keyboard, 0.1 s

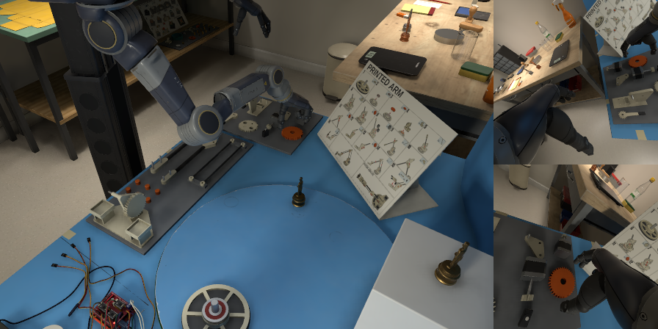R 154 751 1111, -1 100 -1, 88 1 48, 82, tips 15 -2 124, 24 96 125, 6 95 125, -10 40 66, -21 39 60. L 13 565 1427, 0 100 0, -99 0 14, 96, tips 15 12 123, 21 -106 124, 4 -106 125, -13 -107 122, -28 -104 102. Base. Camera 816, 0 65 76, 100 1 0

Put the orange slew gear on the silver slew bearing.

R> f4 w1
